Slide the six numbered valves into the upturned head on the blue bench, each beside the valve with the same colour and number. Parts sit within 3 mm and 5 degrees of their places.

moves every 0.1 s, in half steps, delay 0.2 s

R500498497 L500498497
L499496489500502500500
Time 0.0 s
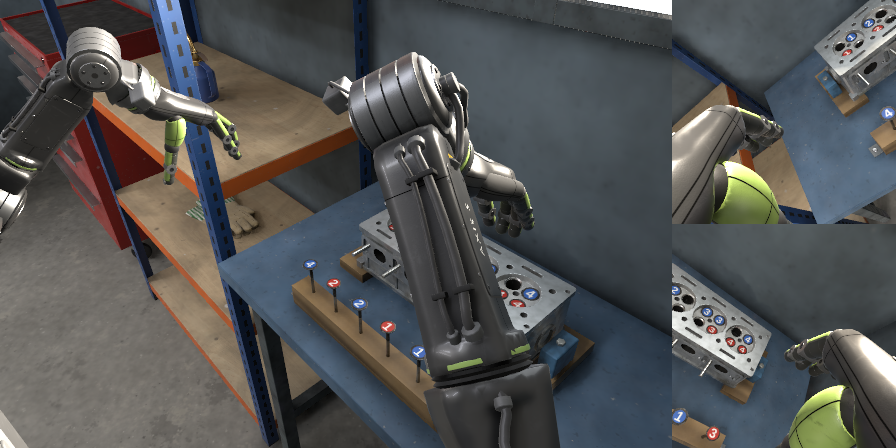C537 R527594361500600500579500561096t515488623i521606624m504606625r487607622l472604602e518591284 L439608433500600500421500439096t515512623i521394624m504394625r487393622l472396602e360606412

L499492476500504500500
L498484458500508500500
L497480436500514500500
L498474416500522500500
L497470405500528500500
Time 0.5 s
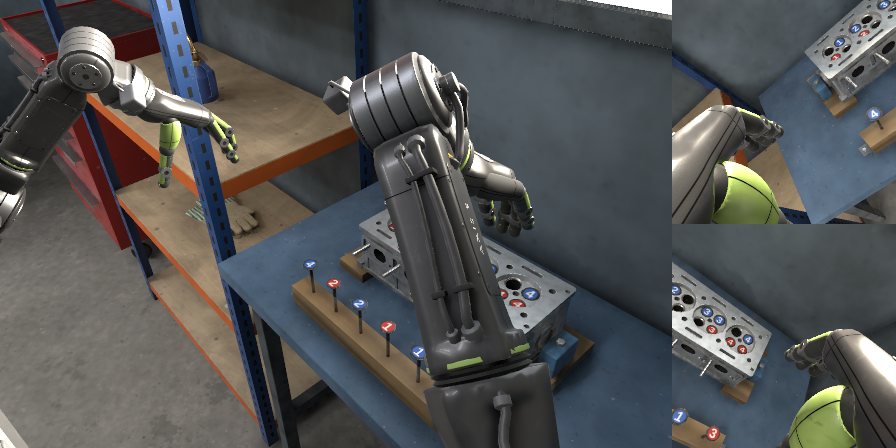C537 R527594361500600500579500561096t515488623i521606624m504606625r487607622l472604602e518591284 L438606425500600500417500444096t515512623i521394624m504394625r487393622l472396602e360606412

L496470402500532500500
L497472405500534500500
L498472406497534500500e522486505
L498472406497534500500e516474502
L497472405497534500500e520474503
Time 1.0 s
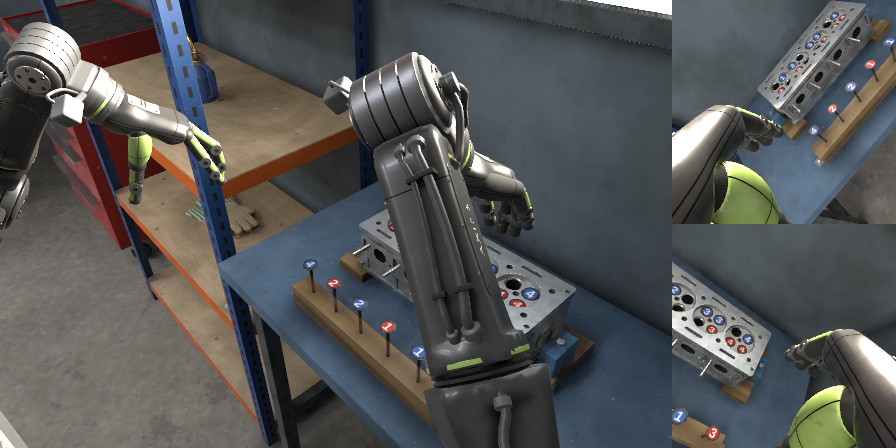C537 R527594361500600500579500561096t515488623i521606624m504606625r487607622l472604602e518591284 L437599400500600501404500470096t515512623i521394624m504394625r487393622l472396602e364603413

L496470399498534499500e524466502
L497472405500530500500e527464501
L497474413499524502500
L498478432497518500500
L499484453498510499500
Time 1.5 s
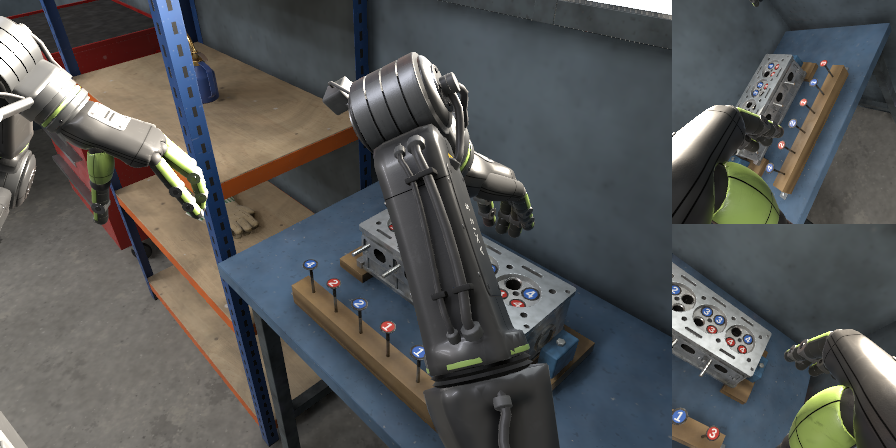C537 R527594361500600500579500561096t515488623i521606624m504606625r487607622l472604602e518591284 L436592375500600501400500498096t515512623i521394624m504394625r487393622l472396602e371594413

L498492473500504500500
L498496486
hold
hold
hold
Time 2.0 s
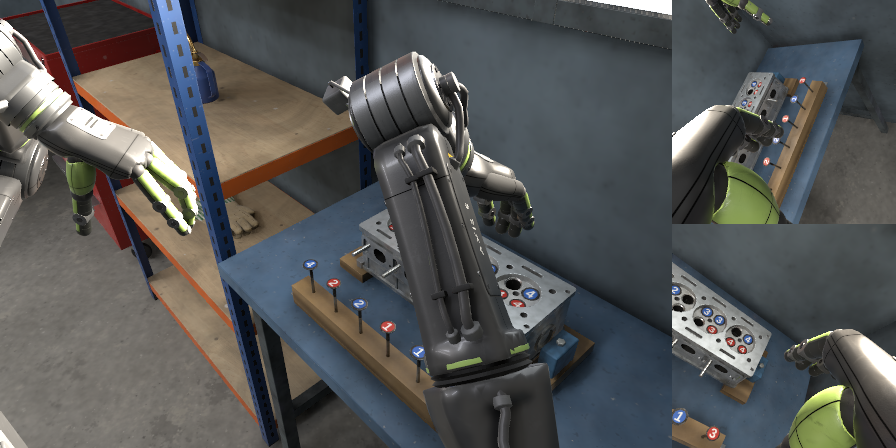C537 R527594361500600500579500561096t515488623i521606624m504606625r487607622l472604602e518591284 L436590369500600500400500503096t515512623i521394624m504394625r487393622l472396602e375591413

hold
hold
L499496494
hold
L501496496
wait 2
B500501500
B503506500
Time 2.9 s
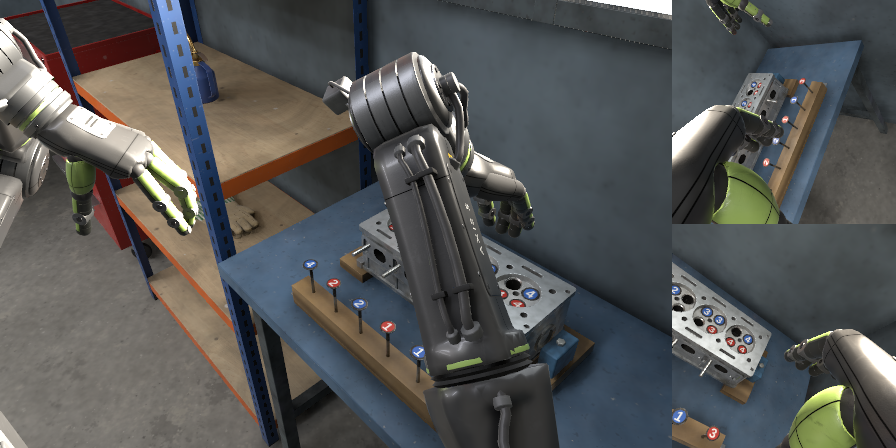C537 R527594361500600500579500561096t515488623i521606624m504606625r487607622l472604602e518591284 L436590369500600500400500503096t515512623i521394624m504394625r487393622l472396602e375591413

B508516500
B513527500
B517536500
B521544500
B524551500
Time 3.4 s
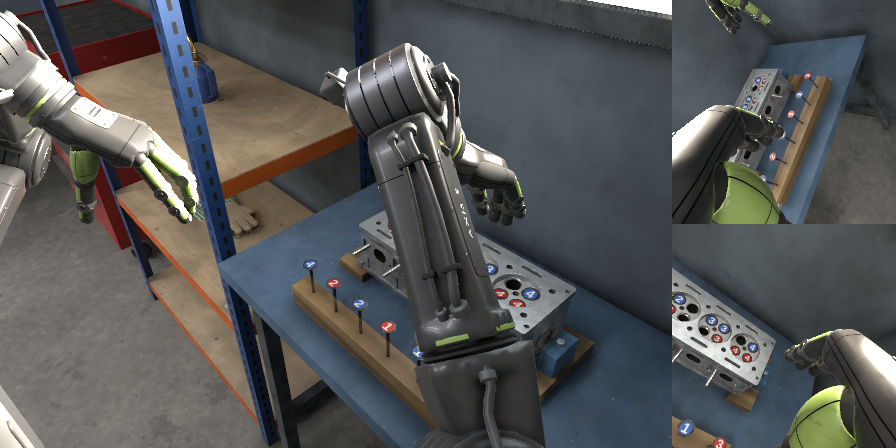C537 R525594372500600501579500561096t515488623i521606624m504606625r487607622l472604602e516591296 L434590379500600501400500503096t515512623i521394624m504394625r487393622l472396602e373591425

B526555500
B527557500
B527557500
B526556500
B524552501
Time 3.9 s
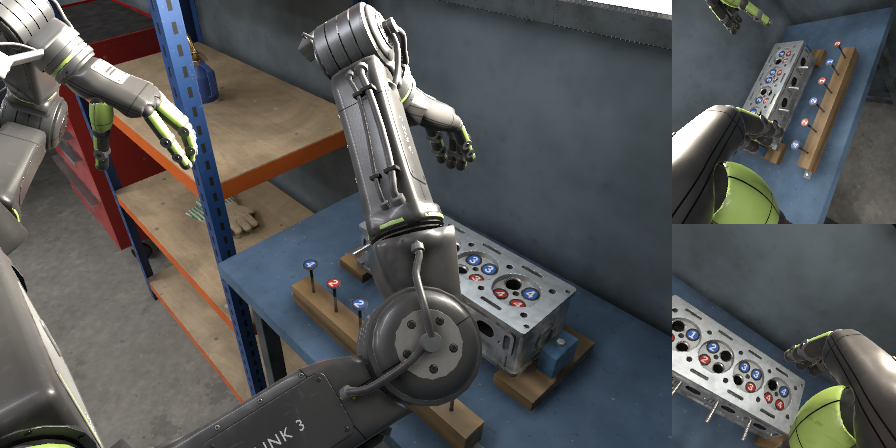C537 R517595405500600500579500561096t515488623i521606624m504606625r487607622l472604602e508591328 L426590412500600500400500503096t515512623i521394624m504394625r487393622l472396602e366591457

B521545501
B517537500
L502496488 B513529499
B509519500
L501496493500500500500
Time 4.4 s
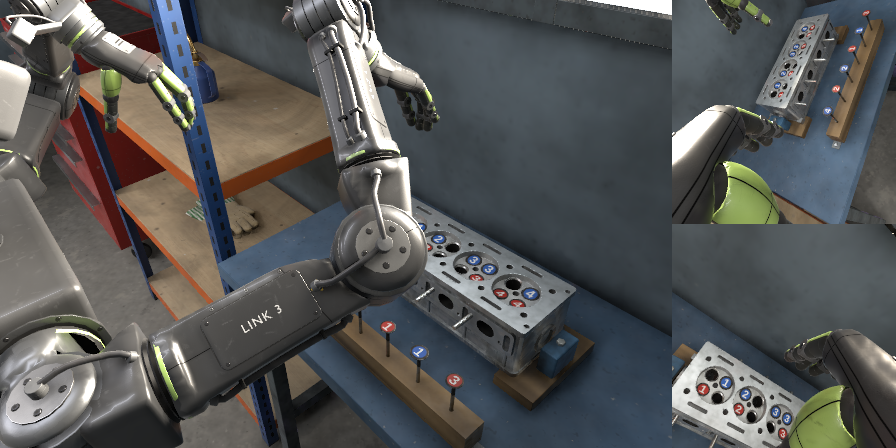C537 R511594430500600500579500561096t515488623i521606624m504606625r487607622l472604602e503591352 L420590437500600500400500503096t515512623i521394624m504394625r487393622l472396602e360591482

hold
hold
hold
L496500505
hold
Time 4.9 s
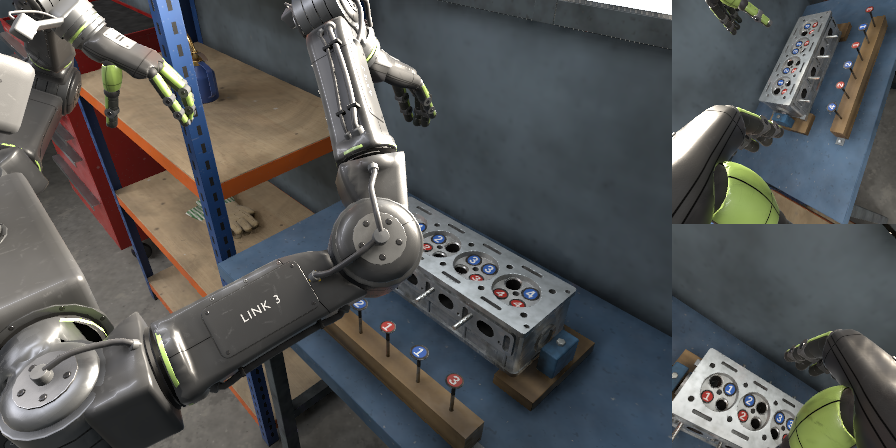C537 R511594430500600501579500561096t515488623i521606624m504606625r487607622l472604602e502591354 L420590438500600500400500503096t515512623i521394624m504394625r487393622l472396602e360591483

hold
hold
hold
hold
hold
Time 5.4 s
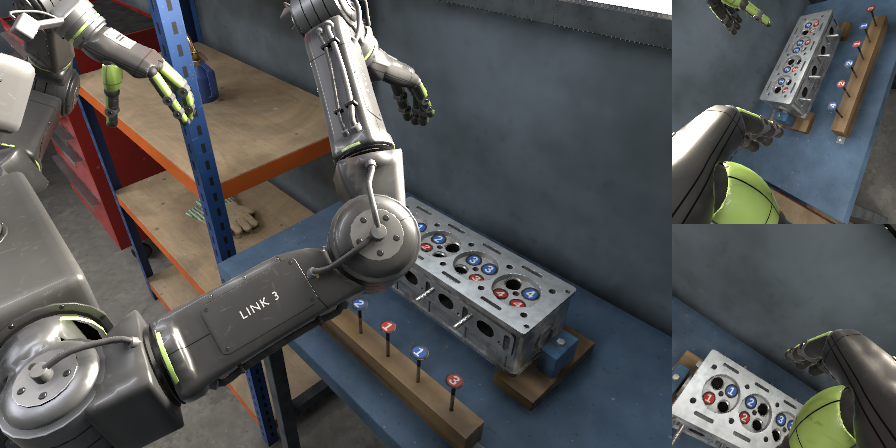C537 R511594431500600500579500561096t515488623i521606624m504606625r487607622l472604602e502591355 L420590439500600500400500503096t515512623i521394624m504394625r487393622l472396602e359591484

Ri499500500m500495500r500499500
Ri497500500m500471496r500482501l500495503
Ri495500500m501446477r501452490l503467506
Ri495500500m502447460r502437461l507440489
Rm502468455r502455449l507442460
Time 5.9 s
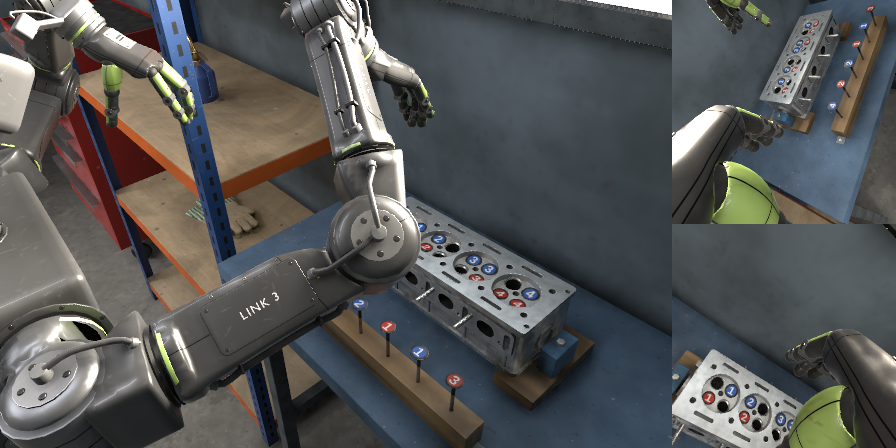C537 R511594432500600500579500561088t515488623i518605624m504576620r488586622l472595607e502591355 L420590439500600500400500503096t515512623i521394624m504394625r487393622l472396602e359591484

Rm501489470r502481459l502469454
Rr501497482l501494468
Rr500500496l501501491
Rr500500495l501500496
hold
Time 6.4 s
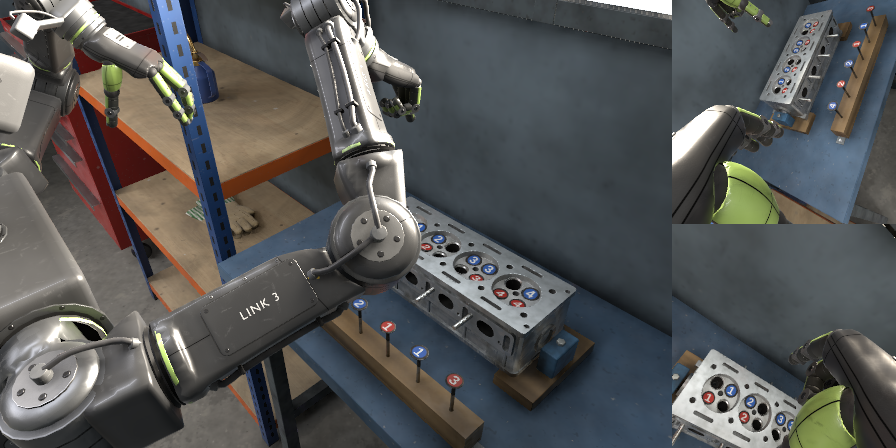C537 R511594431500600500579500561072t515488623i515605624m506544575r490540570l479539562e502591355 L420590439500600500400500503096t515512623i521394624m504394625r487393622l472396602e359591484

Rl500500498
hold
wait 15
R493508492t500505502i500490502
R488520486t500512502i500483502e510506485
R482534478500502500500t500511501i500484501e516504467
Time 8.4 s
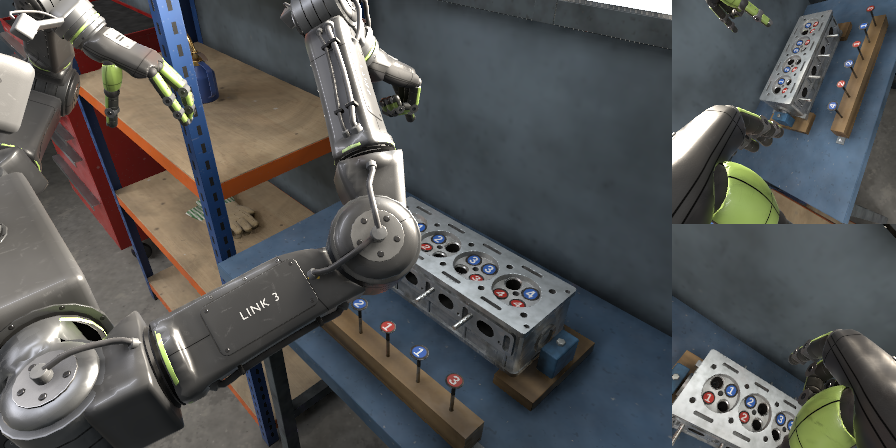C537 R511595431500600500579500561072t515488623i515605624m506544575r490540566l479539560e503591354 L420590439500600500400500503096t515512623i521394624m504394625r487393622l472396602e359591484

R475548470500504500500t500512500i500489500e519502457
R468562464500506500500t500509500i500489500e520500449
R463572460500508500500t500511500i500488500e518500448
R460578458499508502500t500512500i500490500e517514457
R458580456499508502500t500510500e513516464
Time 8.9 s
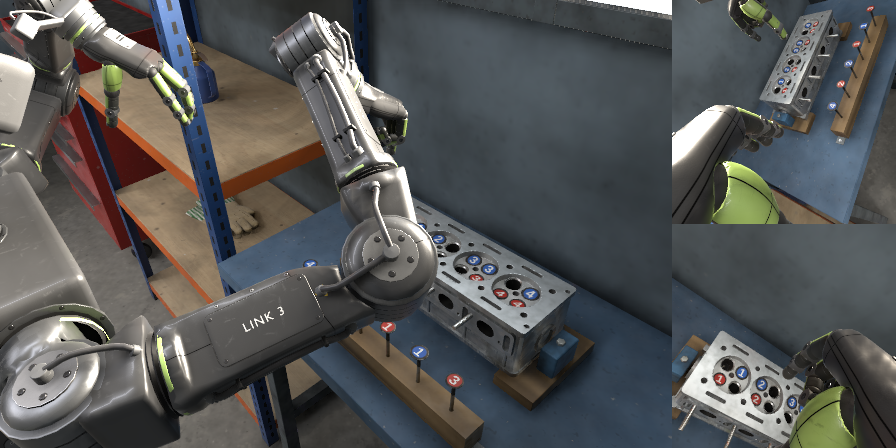C537 R504608425501600500581499558043t515505625i515583626m506544575r490540566l479539560e507592343 L420590439500600500400500503096t515512623i521394624m504394625r487393622l472396602e359591484

R461580456499508502500t500504500i500499500e511514468
R461578456500508500500t500506499i501489498m500500499r500501499l500500499
R463578460500508500500t500502500i500499500m501500500r500501500l500501500
R466574465499506502500t500505499i500495499
R476564473499504502500t500501500i499505501m500500501r500500501
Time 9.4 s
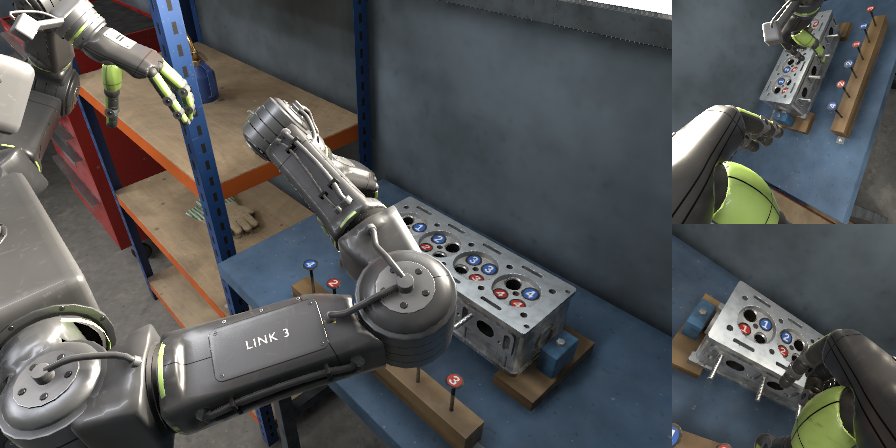C537 R493630414501600501586499552025t515517624i516571625m506544574r490540566l479539559e510599335 L420590439500600500400500503096t515512623i521394624m504394625r487393622l472396602e359591484

R482552481
R490538490l500499500
R497526495
R500512497
hold
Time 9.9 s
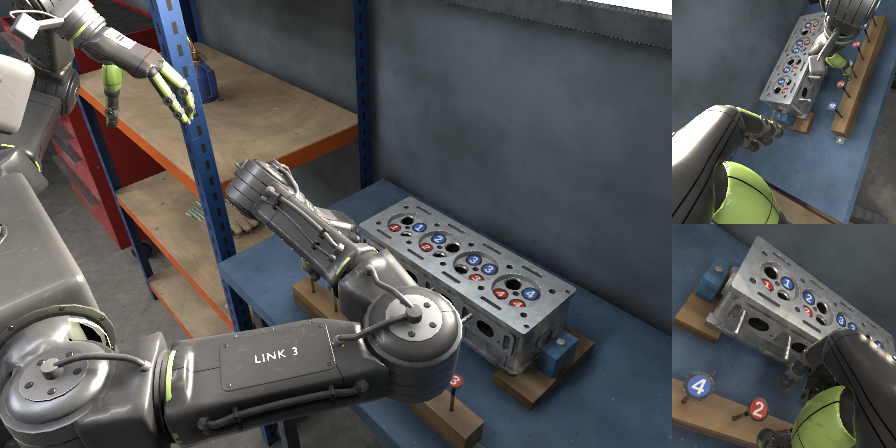C537 R488645409500600500587500550025t515519624i515574626m506543575r490540566l479540560e511605334 L420590439500600500400500503096t515512623i521394624m504394625r487393622l472396602e359591484

hold
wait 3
R498496496
hold
hold
hold
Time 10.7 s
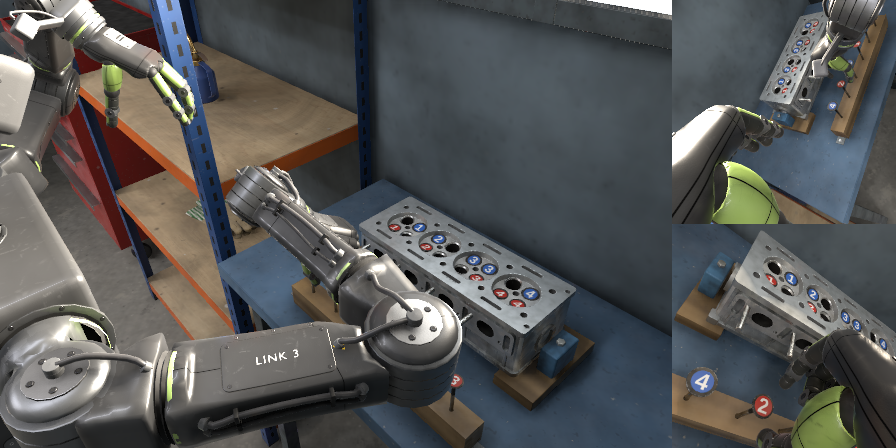C537 R488646409500600500587500550025t515519624i515575626m506543575r490540566l478539560e511606334 L420590439500600500400500503096t515512623i521394624m504394625r487393622l472396602e359591484

R502510501t500505500i500494500
R502524504e500508500
R502534504t500505500i500494500e501510498
R502536501t500504500i500494499e499516502
R500534497t500503500i500494500
R498520499t500503500i500494500
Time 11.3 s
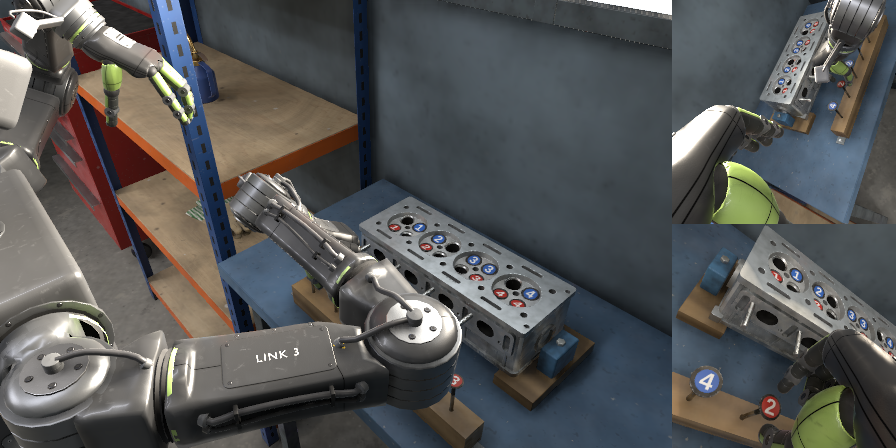C537 R489652410500600500587500550017t515524624i515569626m506543575r490540566l478539560e511609334 L420590439500600500400500503096t515512623i521394624m504394625r487393622l472396602e359592484

R500512497t499504500i500495500
R500504497i500494500
Rt500504500i501494500
Rt500504500i501495500
Rt500504500i501494500
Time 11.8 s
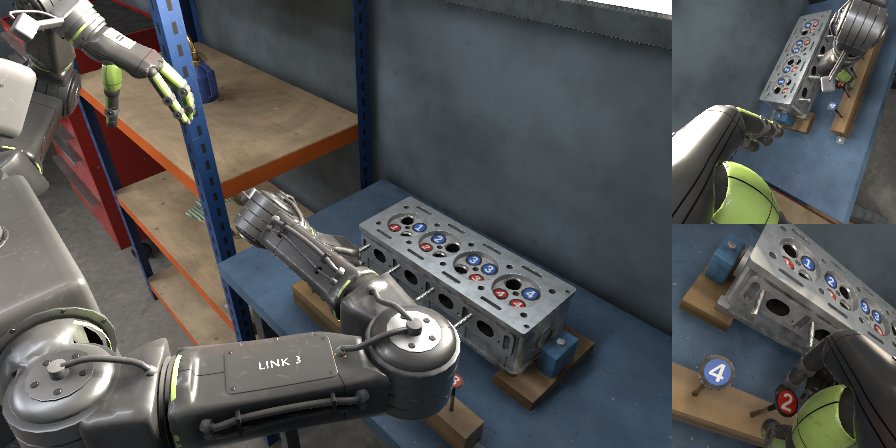C537 R489657410500600500587500550008t515529624i515560626m506543575r490540566l478539560e511611334 L420590439500600500400500503096t515512623i521394624m504394625r487393622l472396602e360592483

Rt500504500i500494500
Rt500502500i500496500
Rt501504499i501494498m500500499r500500499l501500499
Rt501508498i502489496m500500497r500500497l501500497
Ri502490496
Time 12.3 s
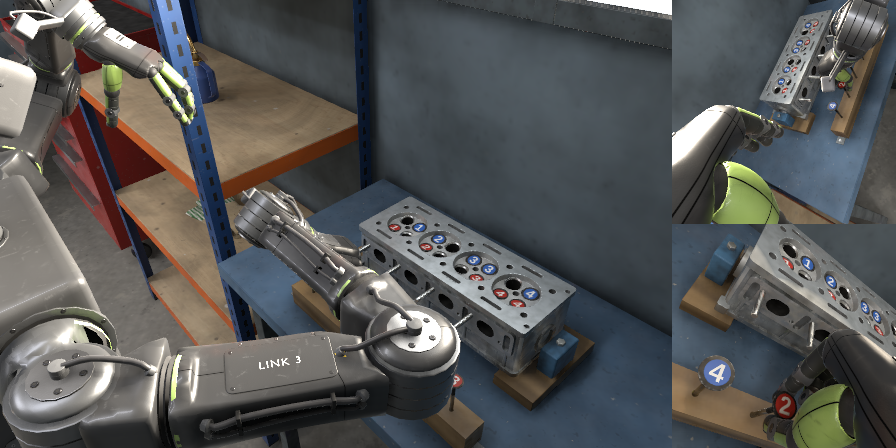C537 R489657410500600500587500549005t515531625i516558627m506543575r490540566l478539560e511611334 L420590439500600500400500503096t515512623i521394624m504394625r487393622l472396602e360592484

Ri502491496m500500497r500500497
Rm500500497r500500497l501500497
hold
Ri500495498m500500497r500500497
R500496497m500500497r500500497l500501498
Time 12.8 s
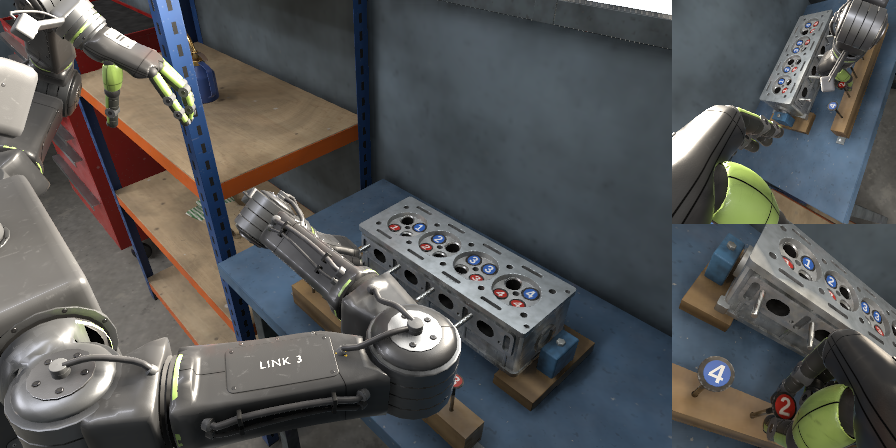C537 R489657410500600500587500550001t515533624i517554625m506544570r490540562l479539556e511611334 L420590439500600500400500503096t515512623i521394624m504394625r487393622l472396602e360592483

R501484498
R501468498i501494498m500500497r500501498
R500454497
R498442499t501506498i501494498m500501498l500501499
R501426498
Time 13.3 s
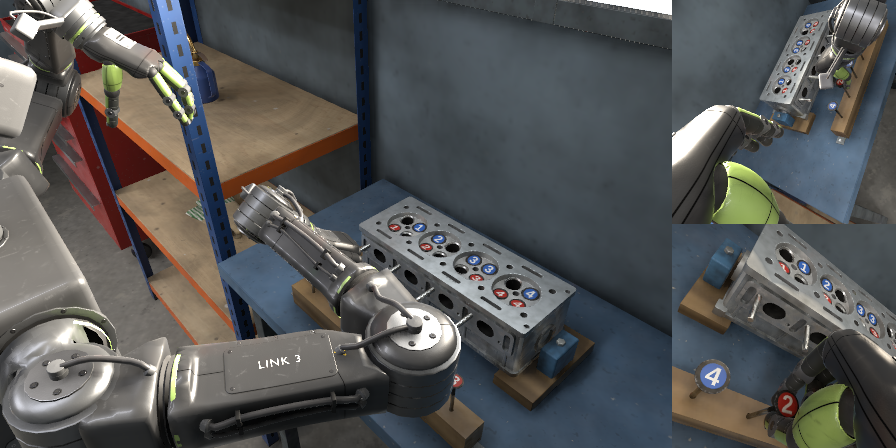C537 R489652410500600500587500549000t515534624i517553625m506544566r491540559l479540553e511608334 L420590439500600500400500503096t515512623i521394624m504394625r487393622l472396602e360592483

R507416501499502502500r499501499e498438499
R523412506496502505500e495422493
R543412514495502506500
R565430521495504509500
R583452528494504511500
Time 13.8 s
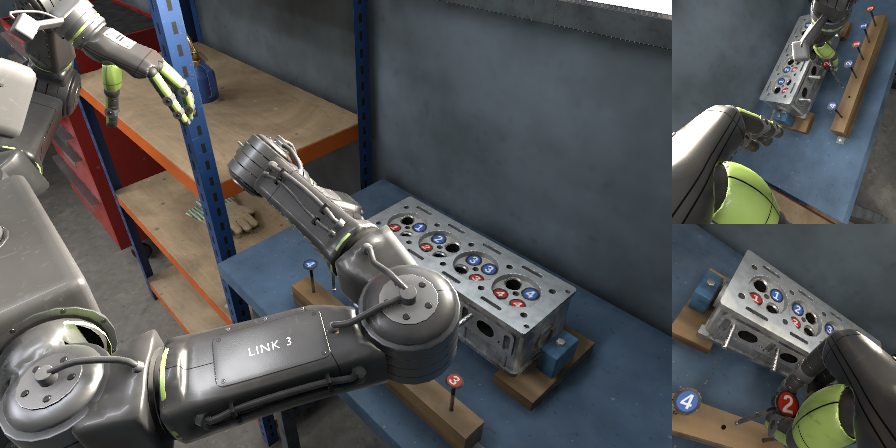C537 R492631411498600498587502549000t515535623i517553625m506545565r490542558l479541552e510593334 L420590439500600500400500503096t515512623i521394624m504394625r487393622l472396602e360592484

R594474529494504511500
R597488529494504511500
R597496532494504508500
R597498532494504508500e488494541
R594502529495504506500e485494544
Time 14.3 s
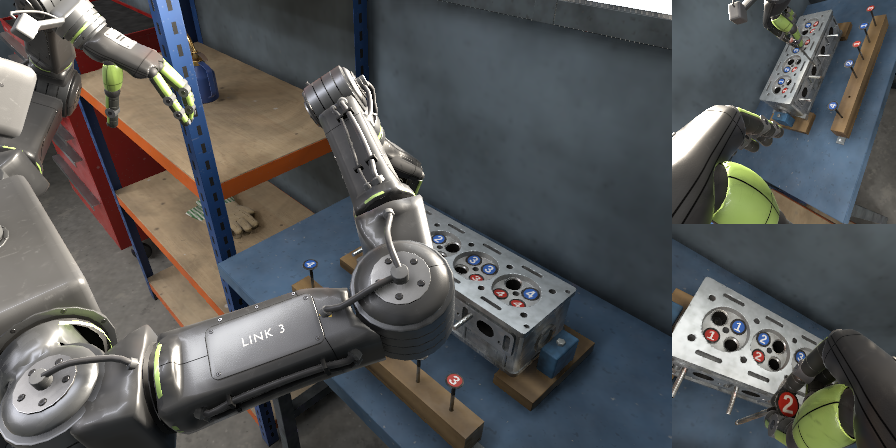C537 R516622419487599492588515545000t515535623i517553625m506545565r490542558l479541552e508592339 L420590439500600500400500503096t515512623i521394624m504394625r487393622l472396602e360592484

R588506527496504505500
R568516521498502503500
R547526512499502502500
R522530502
R502528497
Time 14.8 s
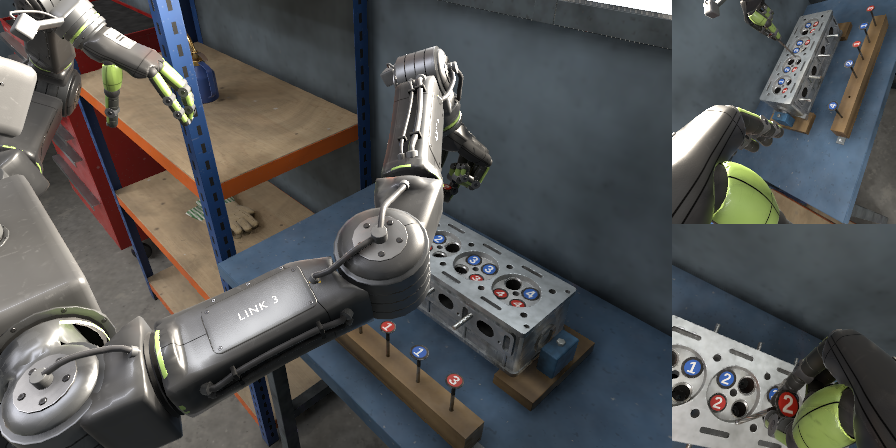C537 R538624426480597488588523542000t515535623i517553625m506545565r490542558l479541552e504592351 L420590439500600500400500503096t515512623i521394624m504394625r487393622l472396602e360592484

R497518495
R498508496
hold
hold
hold
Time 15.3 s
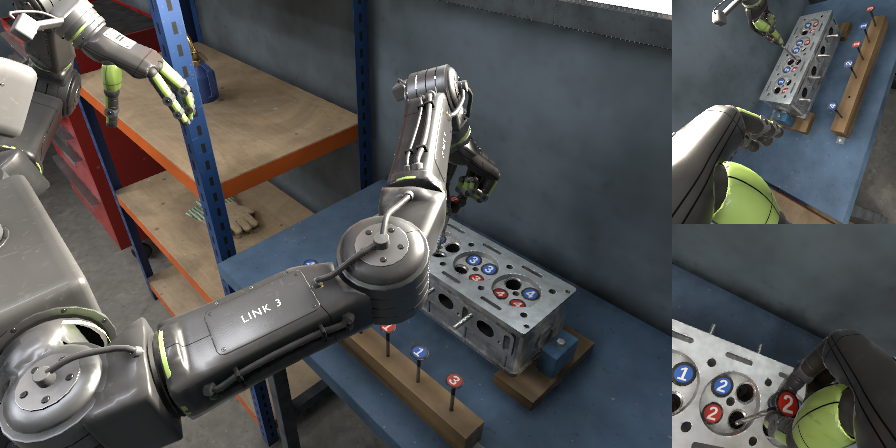C537 R539630426480597488588523541000t515535623i517553625m506545565r490542558l479541552e505595350 L420590439500600500400500503096t515512623i521394624m504394625r487393622l472396602e360592483

R500496497500500497500
R498494499499498494500
R497496498501498493500
R495498496501500493500
R497502498501500493500
R497502498501498493500
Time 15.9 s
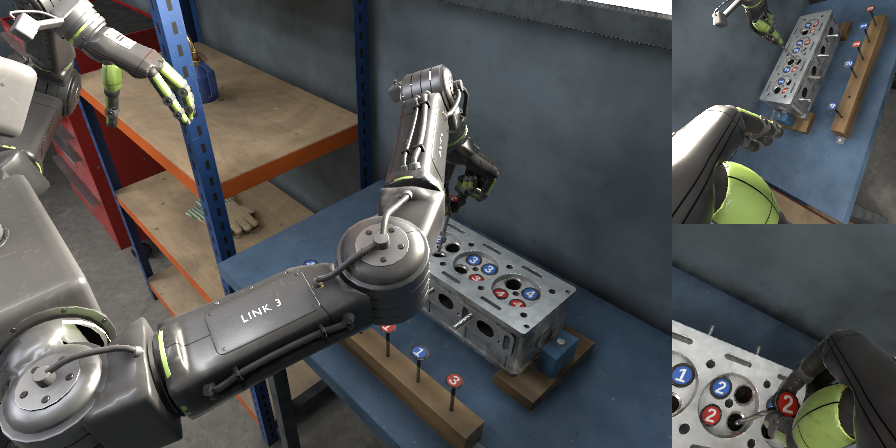C537 R539630426485598488589519542000t515535623i517553625m506545565r490542558l479541552e506595349 L420590439500600500400500503096t515512623i521394624m504394625r487393622l472396602e360592483

R498502496
R500502497
hold
hold
hold
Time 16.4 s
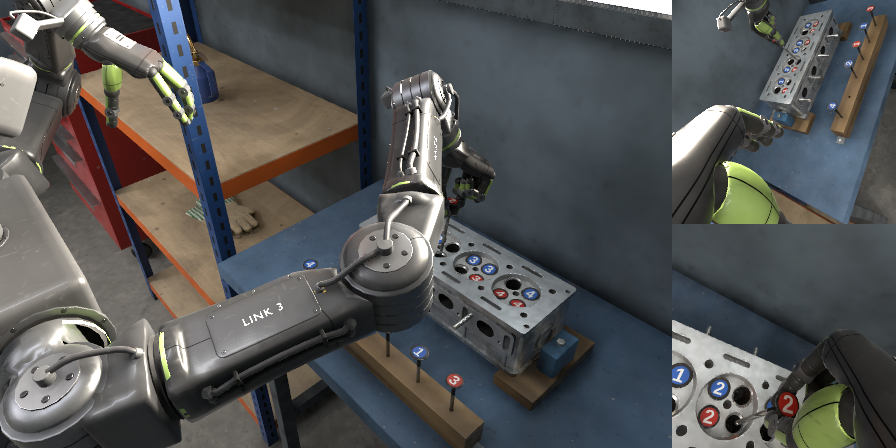C537 R539631426489599488589516543000t515535623i517553625m506545565r490542558l479541552e506595348 L420590439500600500400500503096t515512623i521394624m504394625r487393622l472396602e360592484

R497498498
R497500498
R498504496
R499506494
R498506496
R498504496
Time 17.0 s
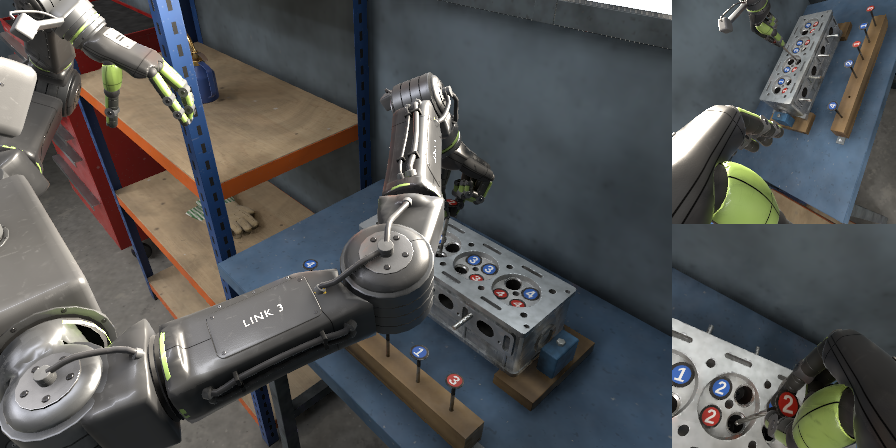C537 R539632426489599488589516543000t515535623i517553625m506545565r490542558l479541552e506596347 L420590439500600500400500503096t515512623i521394624m504394625r487393622l472396602e360592484

R498504496
R500502497
R500500497
R500500497
R498502496
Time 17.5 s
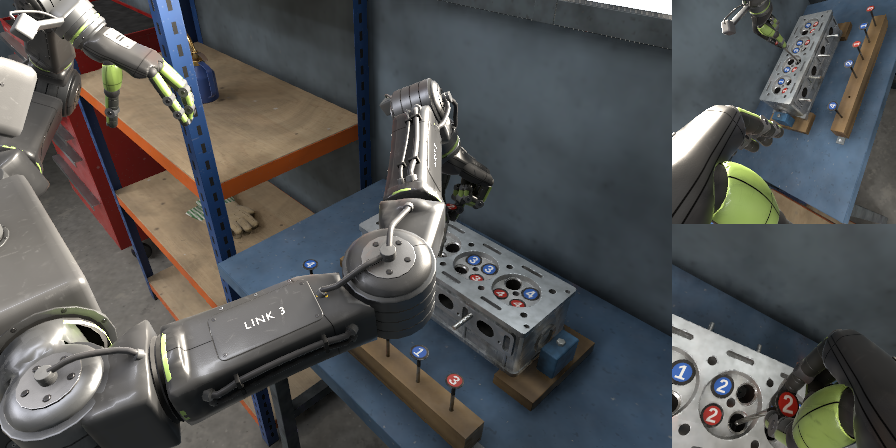C537 R539633426488599488589516543000t515535623i517553625m506545565r490542558l479541552e507597347 L420590439500600500400500503096t515512623i521394624m504394625r487393622l472396602e360592484

hold
R497500498
R498502499
R500502497
hold
